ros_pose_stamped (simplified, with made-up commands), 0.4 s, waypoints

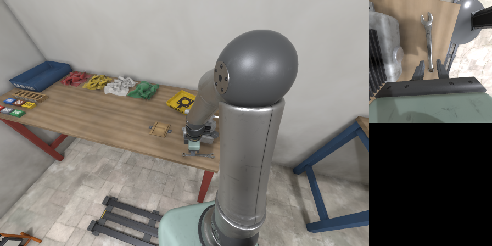R 373 32 53, 0 0 -100, -98 19 0, 30. Head -10 48. Camera 10 137 680, 65 -11 -75, -17 -99 0
pose: {position: {x: 0.3727, y: 0.0315, z: 0.0530}, orientation: {x: -0.635, y: 0.772, z: 0.000, w: 0.001}}
gripper: {position: 0.0304}
head: {pan: -0.171, tilt: 0.844}

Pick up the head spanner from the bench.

pose: {position: {x: 0.3748, y: 0.0310, z: 0.0130}, orientation: {x: -0.631, y: 0.776, z: 0.000, w: 0.001}}
head: {pan: -0.173, tilt: 0.844}
